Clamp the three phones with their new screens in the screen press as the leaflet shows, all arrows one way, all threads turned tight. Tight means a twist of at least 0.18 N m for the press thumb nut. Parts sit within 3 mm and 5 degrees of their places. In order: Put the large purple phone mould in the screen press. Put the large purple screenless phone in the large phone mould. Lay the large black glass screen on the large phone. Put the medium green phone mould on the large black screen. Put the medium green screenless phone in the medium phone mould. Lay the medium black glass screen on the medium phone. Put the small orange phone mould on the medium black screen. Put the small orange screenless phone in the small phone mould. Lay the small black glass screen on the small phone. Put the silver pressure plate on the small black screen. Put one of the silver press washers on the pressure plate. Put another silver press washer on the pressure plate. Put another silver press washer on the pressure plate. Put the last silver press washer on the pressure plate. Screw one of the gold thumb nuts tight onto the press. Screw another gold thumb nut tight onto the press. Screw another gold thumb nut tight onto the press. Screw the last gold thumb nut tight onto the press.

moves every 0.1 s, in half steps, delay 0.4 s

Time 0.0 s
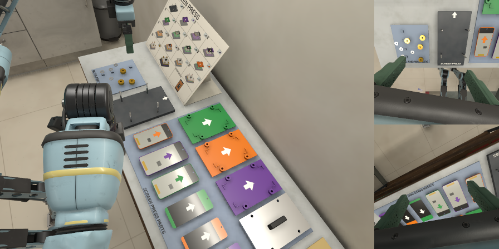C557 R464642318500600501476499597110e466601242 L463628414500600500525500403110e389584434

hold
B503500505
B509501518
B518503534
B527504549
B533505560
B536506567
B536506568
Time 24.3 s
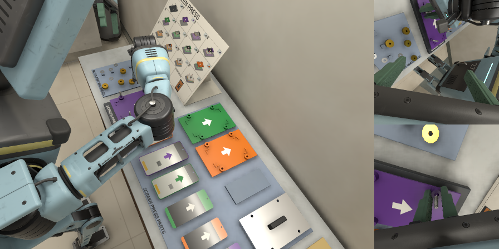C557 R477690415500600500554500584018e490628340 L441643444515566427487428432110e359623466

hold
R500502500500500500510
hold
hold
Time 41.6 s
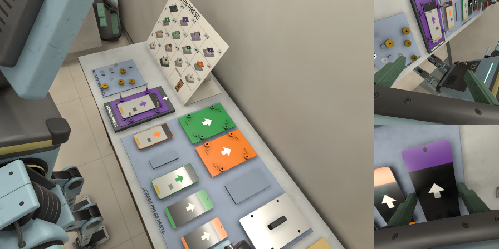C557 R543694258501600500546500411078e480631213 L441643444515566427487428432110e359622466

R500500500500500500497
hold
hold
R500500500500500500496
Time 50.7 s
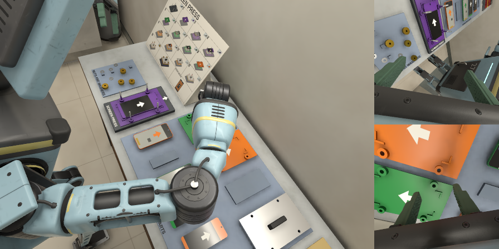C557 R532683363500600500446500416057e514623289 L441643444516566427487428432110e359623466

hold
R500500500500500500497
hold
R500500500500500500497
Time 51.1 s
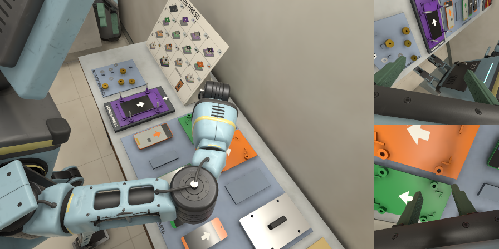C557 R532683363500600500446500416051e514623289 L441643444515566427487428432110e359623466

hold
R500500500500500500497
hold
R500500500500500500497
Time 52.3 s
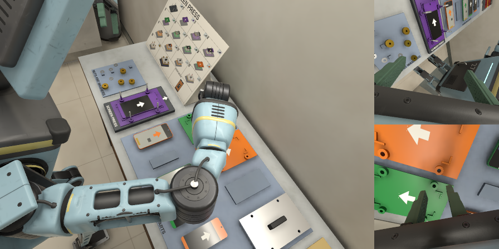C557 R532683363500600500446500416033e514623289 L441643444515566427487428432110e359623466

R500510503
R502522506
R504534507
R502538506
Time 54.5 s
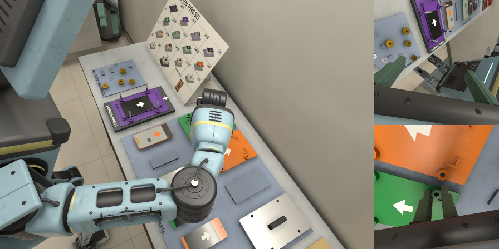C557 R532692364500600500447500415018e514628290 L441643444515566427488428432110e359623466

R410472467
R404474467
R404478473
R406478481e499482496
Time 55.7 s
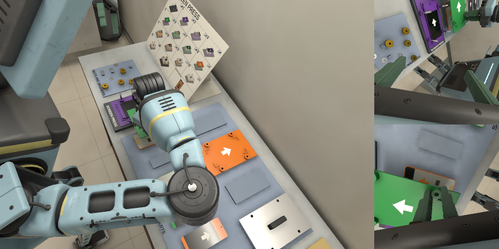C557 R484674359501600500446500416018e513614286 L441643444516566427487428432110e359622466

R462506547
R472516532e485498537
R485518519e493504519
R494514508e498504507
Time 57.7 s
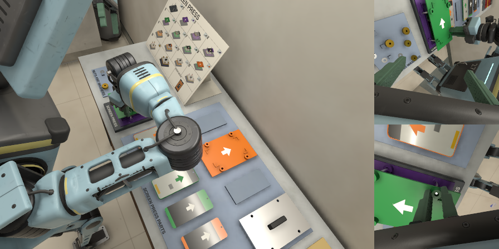C557 R465679379500600501446501416018e506615314 L441643444516566427487428432110e359622466

hold
hold
hold
R500500500
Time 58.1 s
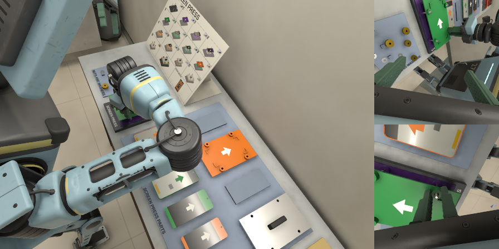C557 R465682379500600501446501416018e506617315 L441643444515566427487428432110e359622466

R498504501
R498508501499500498500
R501510502
R501510502
R500514500
R499518498
R500520500
R500516500
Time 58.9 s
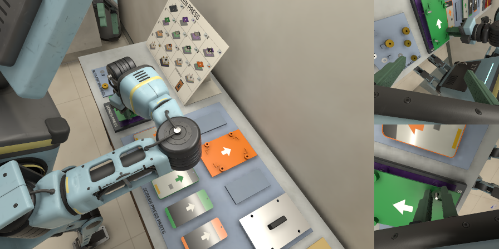C557 R465684379501600500446500416018e506618316 L441643444515566427487428432110e359622466

R500510500
R500504500
hold
R500500500
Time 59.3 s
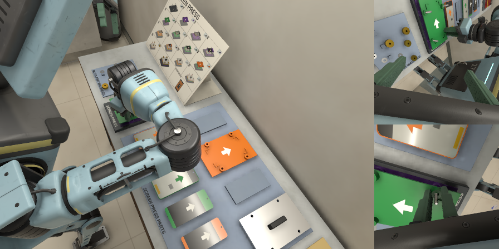C557 R465688379501600500446500416018e506620316 L441643444515566427487428432110e359622466

hold
hold
R500500500500500500510
hold
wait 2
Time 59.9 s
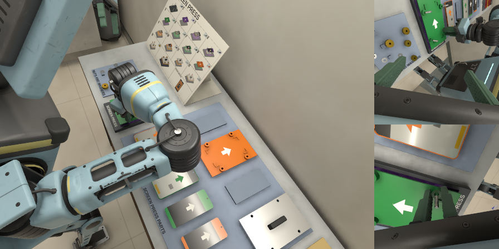C557 R465689379500600500446500416018e506620316 L441643444515566427487428432110e359622466

R500494500
R500484500
R503470495500496500500
R511456485500492500500
R522456473500486500540
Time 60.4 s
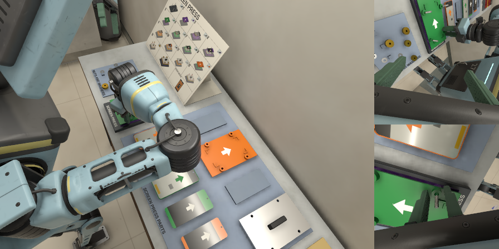C557 R465689379500600500446500416028e506620316 L441643444515566427487428432110e359622466

R531468462500480500540
R542484447500474500540
R549496435500466500538e523500421
R554504428500462500500e521506412
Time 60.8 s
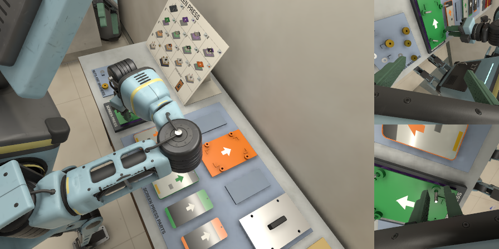C557 R466681377500600500449501414028e507616311 L441643444516566427487428432110e359622466

R556508427498462501500e519510409
R556510427498462501500e512512407
R557508426500460500500e505512405
R557508426500460500500e499512405
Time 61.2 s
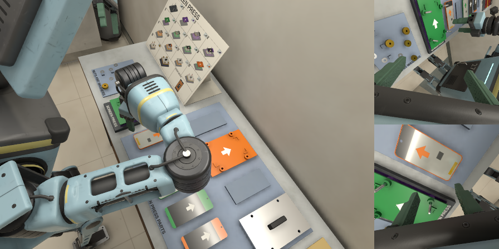C557 R474678367500600501466501406073e511616300 L441643444516566427487428432110e359622466

R557508426499462498500
R556508427499462498500
R556508427500462500500
R554508428500462500500
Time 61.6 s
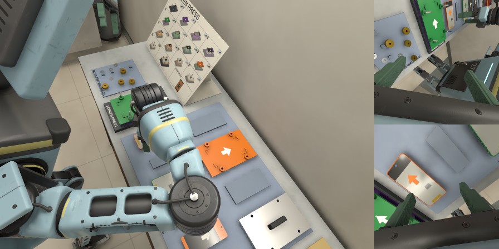C557 R488680349500600501498501400083e514619274 L441643444516566427487428432110e359623466

R554508431500462500500
R545508442499468498500
R531504459499478498500
R518502478500488500500
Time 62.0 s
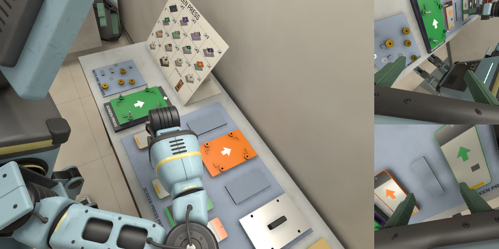C557 R498682335500600501522501403083e511622259 L441643444516566427487428432110e359622466

R509502492
hold
hold
hold
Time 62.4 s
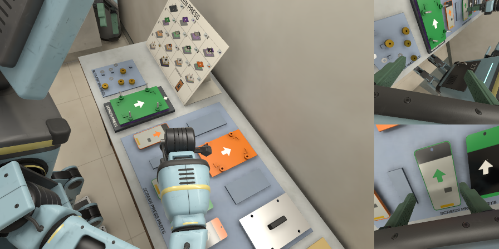C557 R508683322500600500545500411083e506625245 L441643444516566427487428432110e359623466

R500506500e501492504
R500516500e500496500
R500528500
R502540499
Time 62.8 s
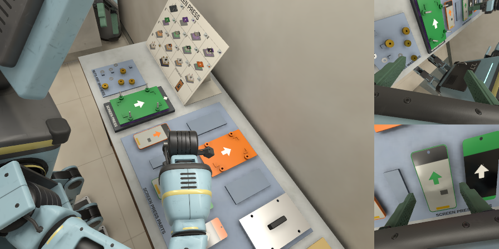C557 R509683321500600501546500411083e506625244 L441643444516566427487428432110e359622466

R502538499
R500530500
R500518500
R500508500
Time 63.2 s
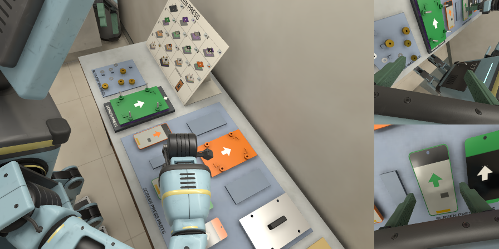C557 R509689321500600500546500411083e506626245 L441643444515566427487428432110e359623466

R500502500
hold
R500500500500498500497
hold
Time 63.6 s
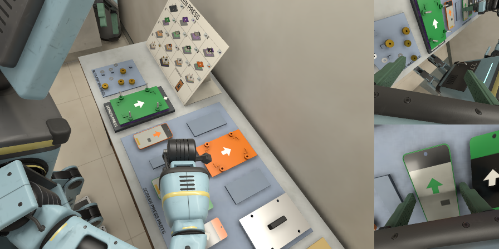C557 R509694321500600500546500411083e506628245 L441643444516566427487428432110e359623466

R500500500500500500497
hold
R500500500500500500497
hold
R500500500500500500497
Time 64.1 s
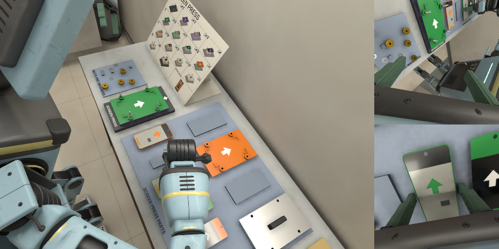C557 R509694321500600500546500411077e507628245 L441643444515566427487428432110e359623466

hold
R500500500500500500497
hold
hold
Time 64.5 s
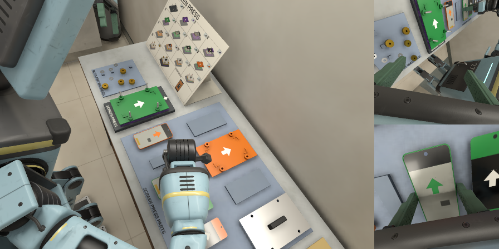C557 R509694321500600500546500411074e507628245 L441643444515566427487428432110e359623466

hold
R498490504
R495480510
R487466525
R478458541
R469458562
R462466578e526472584
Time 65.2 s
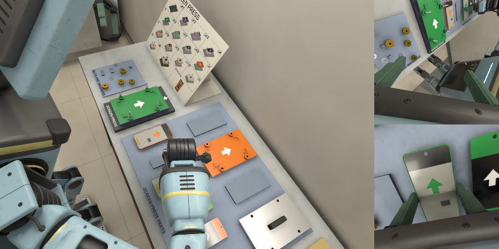C557 R509692322500600501546500411071e507627246 L441643444515566427487428432110e359623466

R455474591
R451478596
R450478597
R450480597
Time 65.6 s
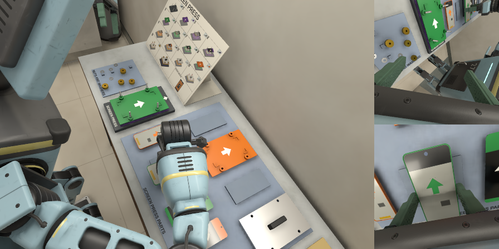C557 R502684334500600500546500411071e511623258 L441643444515566427487428432110e359623466

R450480597500502500500
R451480596e486480608
R451478596e479480606
R453478598e472486602
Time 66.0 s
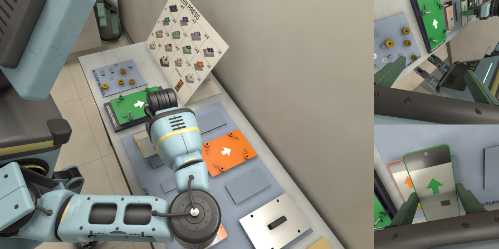C557 R492679356500600500546500411071e514619282 L441643444515566427487428432110e360623466

R451482596e467492598
R453484592e460490594
R460494578
R468506563
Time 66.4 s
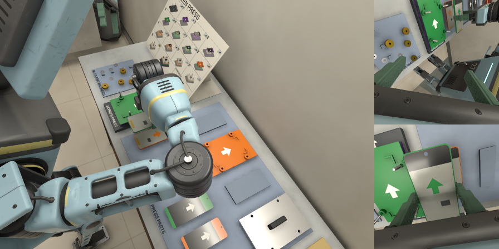C557 R483675374500600500545500411071e511616300 L441643444515566427487428432110e359622466

R479520543
R487534525
R495544510
R500546503
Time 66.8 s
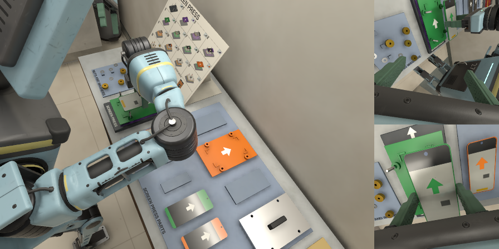C557 R473673392500600500545500411071e503615320 L441643444515566427487428432110e359622466

R500538500
R500522500
R500510500
hold
